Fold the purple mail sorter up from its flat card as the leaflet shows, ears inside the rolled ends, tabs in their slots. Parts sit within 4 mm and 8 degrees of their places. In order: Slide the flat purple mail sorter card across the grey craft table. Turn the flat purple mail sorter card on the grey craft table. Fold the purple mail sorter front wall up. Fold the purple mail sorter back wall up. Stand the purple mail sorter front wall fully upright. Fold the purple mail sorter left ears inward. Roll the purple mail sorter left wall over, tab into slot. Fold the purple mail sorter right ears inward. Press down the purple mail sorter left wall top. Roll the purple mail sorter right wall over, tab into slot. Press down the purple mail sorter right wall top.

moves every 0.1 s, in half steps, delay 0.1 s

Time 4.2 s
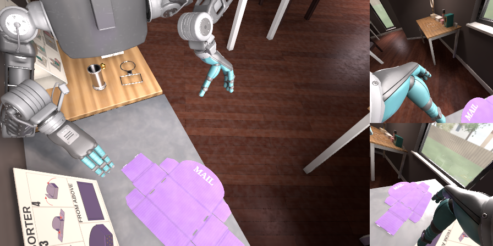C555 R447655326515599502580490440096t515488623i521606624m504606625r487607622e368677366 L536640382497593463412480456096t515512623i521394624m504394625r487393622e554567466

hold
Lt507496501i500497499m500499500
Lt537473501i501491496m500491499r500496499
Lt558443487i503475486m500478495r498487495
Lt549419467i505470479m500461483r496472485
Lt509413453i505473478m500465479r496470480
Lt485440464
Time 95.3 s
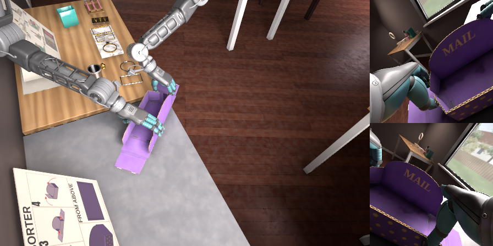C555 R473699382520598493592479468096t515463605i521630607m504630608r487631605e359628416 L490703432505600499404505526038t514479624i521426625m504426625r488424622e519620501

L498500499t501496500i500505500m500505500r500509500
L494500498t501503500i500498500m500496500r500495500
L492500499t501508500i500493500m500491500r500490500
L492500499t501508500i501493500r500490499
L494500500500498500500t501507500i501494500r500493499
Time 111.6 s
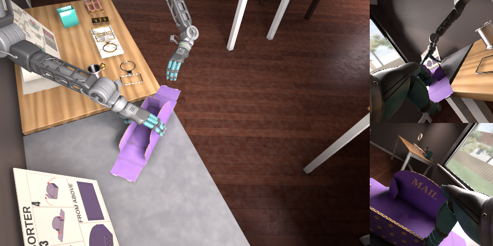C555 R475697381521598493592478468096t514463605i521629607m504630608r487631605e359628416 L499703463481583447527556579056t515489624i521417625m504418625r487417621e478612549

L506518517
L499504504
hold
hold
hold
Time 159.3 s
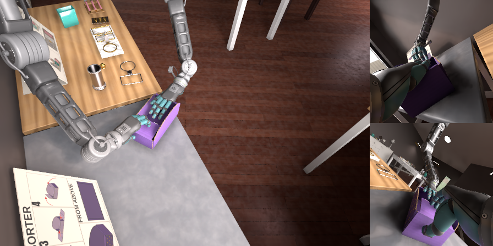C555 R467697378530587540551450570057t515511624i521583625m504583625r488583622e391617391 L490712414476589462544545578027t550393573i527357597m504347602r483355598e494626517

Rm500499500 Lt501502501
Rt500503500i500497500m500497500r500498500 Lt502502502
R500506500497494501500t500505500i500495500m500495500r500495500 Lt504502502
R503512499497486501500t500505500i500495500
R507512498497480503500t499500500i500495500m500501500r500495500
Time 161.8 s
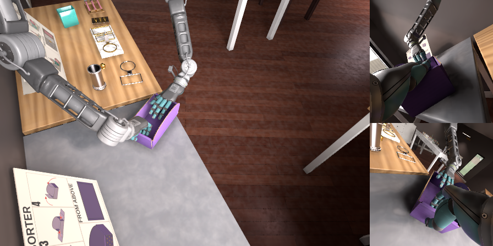C555 R466703375503600504550495586022t516531623i521567625m504568625r488571622e387618391 L490712414476590463544544579028t550395574i527357597m504347602r483355598e495626518

Rt501509498i500494499m500498500 L497504501
Rt501510498i500494499m500498500r500498500
R502500501497500501500t501511497i500493498m500497499r500498500
R504500500497500503500t501512496i500492498m500496499
R506500500494500504500t501513496i500492498m500496499r500498499
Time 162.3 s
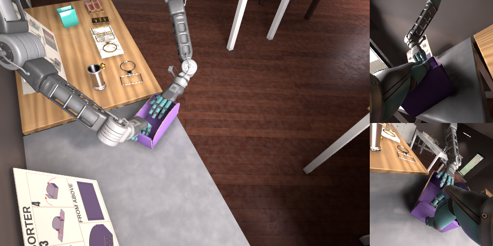C555 R466703375502600503550496586016t516533623i521564625m504565624r488568622e387618391 L490712414476589462544545578028t550395574i527357597m504347602r483355598e495626517

R504500501492500503500t501514496i500492498r500498499
R501502503494500504500t501515495i499491497m500496499
Rt501517494i499490497m500495499
R500500500505500498500t502518494i499489497
R498500499514500492500t502520493r500499500
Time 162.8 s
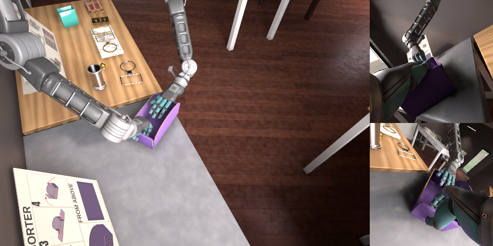C555 R467703374499600499550502586015t515533623i520563625m504564624r488566621e388618391 L490712414476589462544545578028t551395574i527357597m504347602r483355598e495626517

R497498497519500490500t502521492i500488496m500494498
R499498497520500488500t503522492i500487496
R500498500519500490500t503523491m500493498r500499500
R500500500516500493500i500486496m500493498
R501500503510500495500t502520491i500488495m500494498r500498500
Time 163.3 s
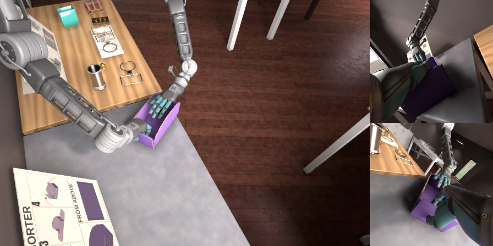C555 R467703374507599514550484585005t516539622i521558624m504561624r488565621e391617390 L490712414476589462544545578028t551395574i527357597m504347602r483355598e495626517

Rt503521491i499486495m501493498
R500500504495498502500t503522490i499486494m501492497r500498500
R502502507481498510500t503524489i499485494r500498500
R502504507475500514500t503525488i499484493m500492496r500498500
R503502508473500513500t503526487i498483493m500492496r500498500
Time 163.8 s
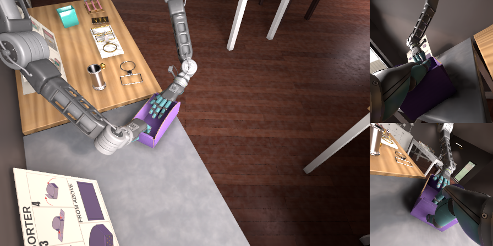C555 R467703374506599512550487586004t516540622i522558625m504559624r488563621e391617389 L490712414476589462544545578028t551395574i527357597m504347602r483355598e495626517

R503500508482500508500t503528486m500492497r500497499
R500500504492500503500 Lt500500499
hold
Lt501500500
Rt504527487i500485494r500499500 Lt503501500
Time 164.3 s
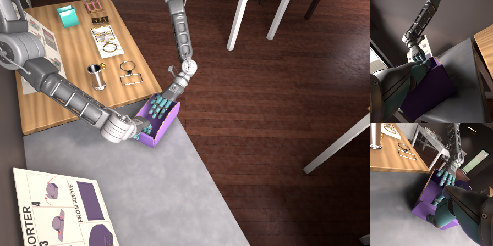C555 R467703374499600499550501587004t515539623i520557624m504558624r488560620e387618390 L490712414476589462544545578028t550395573i527357597m504347602r483355598e495626517

Rt502514495i500493498m500497499 Lt502500501
Rt500499500i500501500m500501500r500501500
Rt500498500i500502500m500502500r500503500 Lt498500500
Rt500497500i500504500m500504500r500505500 Lt497500500
Rt500488500i500513500m500512500r500511501 L500504500t499500500
Rt500482501i500514501m500513501r500512501 Lt498499500
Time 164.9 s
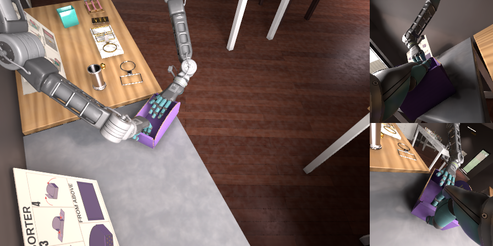C555 R467703375500600499550501587010t515535623i520559625m504561624r488563620e387618390 L490712414476589462544545578028t551395574i527357597m504347602r483355598e495626517

Rt500486501i501511501r500508501
Rt500494500
Rt500499500m500502500
R500500500i500501500
Lt500501501
Lt501501501
R497496497
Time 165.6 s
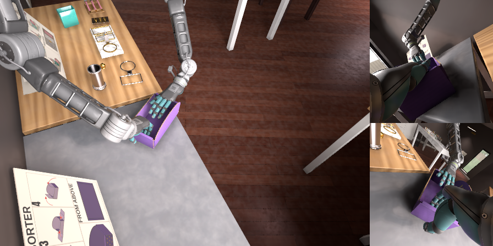C555 R467703375499600499550501587040t515519624i521574626m504574625r488574622e387618390 L490712414476589462544545578027t550394574i527357597m504347602r483355598e495626518

R495488492503500499500 Lt501500500
R494474489 Lt499500500
R495460492 Lt499500500
R497452497
R497450497
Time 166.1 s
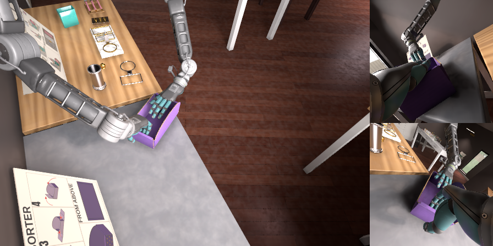C555 R466696373500600500550500587040t515519624i521574626m504574625r488574622e383617388 L490712414476589462544545578028t549395574i527357597m504347602r483355598e495626517

R494462489 Lt500499500
R487484478
R491496479 Le513498501
R495500490 Lt499500500e534492500
L501502498e548488497
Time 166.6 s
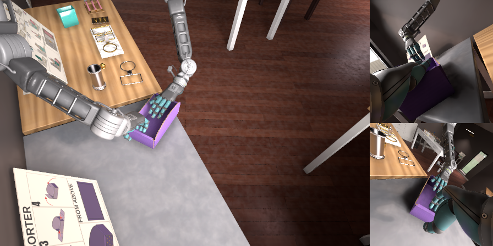C555 R464690370500600500550500587040t515519624i521574626m504574625r488574622e380616386 L489712414476589462544545578027t551394574i527357597m504347602r483355598e496626518

L498504499e551486496
L497504501t504502500e550486494
Lt504502500e544486491
L495504502t505502501e540486490
Lt502501501e537486489
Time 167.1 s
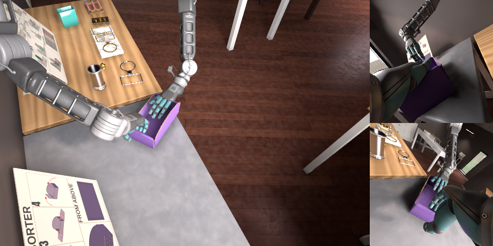C555 R464690369500600500550500587040t515519624i521574626m504574625r488574622e380616386 L490712414477590462544544578029t553395574i527357597m504347602r483355598e512621516

R500508500 L495488509498498499500
R500518500 L496460511496492500500t499500500
R499520502 L498440516496484499500t501500500
R500518500 L508432518503476497500
R499518497m500501501 L512432520508472497500
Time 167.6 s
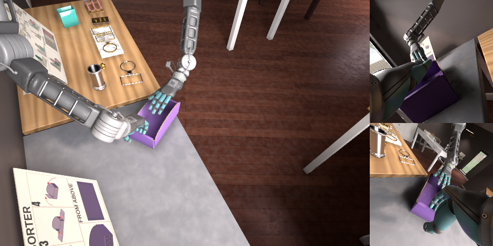C555 R464693369500600500550500587039t515519624i521574626m504573624r488574622e382616386 L490703416481589459537545581029t555396575i527357597m504347602r483355598e518614525

R497520497 L514430520510468497500
R496520499m499504504 L514432520512466496500t501500499
Rm499507505 L514434520514466497500
Rm499510506 L510452513511464500500t500500499
Rm499512507 L501478503508464501500
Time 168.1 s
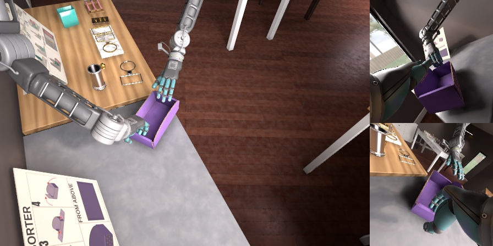C555 R464694369501600501550499587036t515519624i521574626m505567621r488574622e383616386 L494686421494594465515535592029t556396574i527357597m504347602r483355598e528604532

Rm498514507 L494492493507464503500
Rm498515507 L497494490507464503500
R497518501m498516507 L498496493506464502500
Rm498517507 L496496494506464502500
Rm498518507 L495496492507464503500
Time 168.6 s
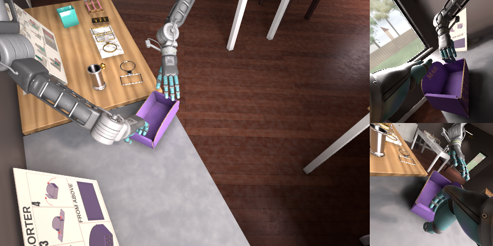C555 R464694369501600501550498587037t515519624i521574626m505569622r488574622e382616386 L494683420504596472479528593029t556396574i527357597m504347602r483355598e517610534

Rm498518507 L497496490507464503500
Rm497516507 L497496490506464502500t500500501
Rm497514506 L497494490506464502500
Rm497513505 L498496493507464503500
L498496493507462503500e448530473
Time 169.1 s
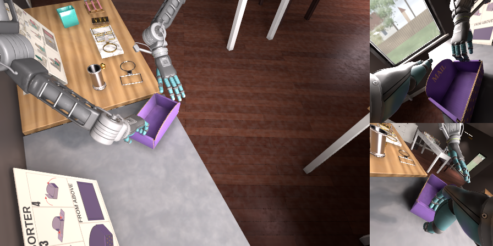C555 R464693368502600502549498587041t515519624i521574626m505576625r488574622e382616386 L492682417509598480447522582029t556396575i527357597m504347602r483355598e503619531

Rm496511505 L499496491507462503500
L499494491507464503500
L498494493507464503500
Rm496510505 L498496493508464501500
L498496493506474500500
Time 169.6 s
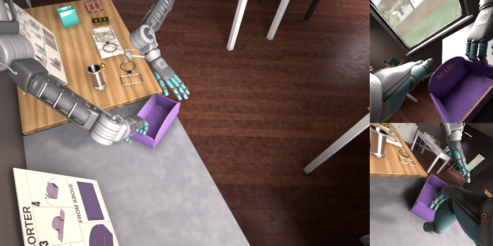C555 R464693369502600502549497587041t515519624i521574626m504576625r488574622e382616386 L492681415511599489424515563029t556396575i527357597m504347602r483355598e491625524

L501498498502488501500
Rm496509504
hold
hold
hold
Rm496509504
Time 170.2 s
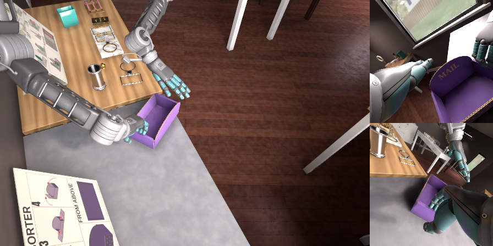C555 R464693369502600502549497587041t515519624i521574626m504576626r488574622e382616386 L491680414511599493417514554029t556396575i527357597m504347602r483355598e485627520

L504498500
L506498500
Rm497509504
Rm497508504
hold
Lt501500499
Lt516511503i499502502m500501501
Lt530539518i497506506m500506504r501503502
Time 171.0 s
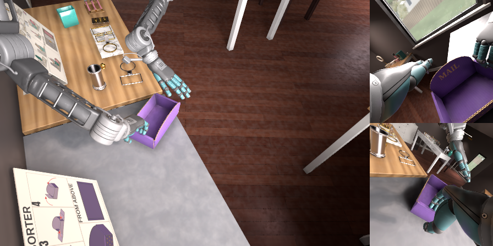C555 R464693369502600502549497587041t515519624i521574626m504575625r488574622e382616386 L492680414511599493417514554030t557396574i527357597m504347602r483355598e485627520

Rm497508504 Lt521573534i495510509m500512506r502506504
Lt484597538i496511508m500516505r504511505
Lt440598519m500515501r504510504
Lt439569500m500509500
Rm497507504 Lt459536488m500504499r501503501
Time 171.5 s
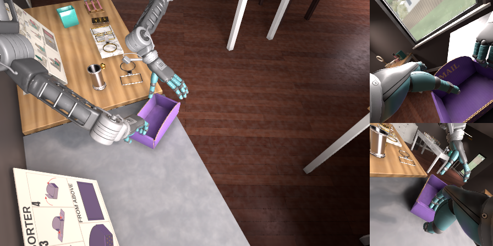C555 R464693369502600502549497587041t515519624i521574626m504575625r488574622e382616386 L492680414511599493417514554096t544513618i522370607m504367608r487368604e485627520

Lt483514491r500501500
Lt495505494
Lt495502497
Lt499501499
L501502503
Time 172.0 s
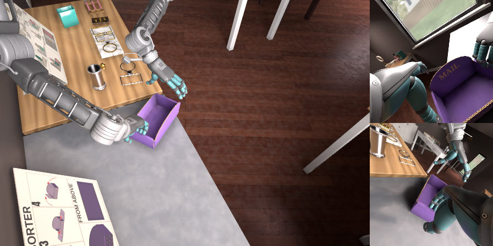C555 R464693369502600502549497587040t515519624i521574626m504574625r488574622e382616386 L492680414511599493417514554096t514536606i522370607m504369608r487369604e485627520

Rm497508504 L504526506503498503500
L508560514506494507500
L508574514504494506500
L503568508
L504556501e504504489
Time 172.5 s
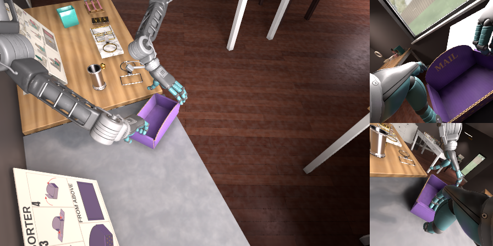C555 R464693369502600502549497587040t515519624i521574626m504574625r488574622e382616386 L493694417508600496415509551096t515536606i522370607m504369608r487369604e484627519

L502546501
L499532504i500502502
L492518503i501504504
Li502505505
Li502507506
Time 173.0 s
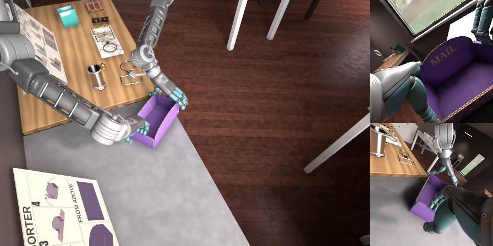C555 R465693369502600502549497587040t515519624i521574626m503574625r488574622e382616386 L493699416508600495414510550096t515537606i519366604m504369608r487369604e484627518

Rm498509505 Li503508506
Li503508506
Li502504503m500510509r500509508
Li501502502m500512510r500512510
Rm499510504 Li501501501m500513510r500512510
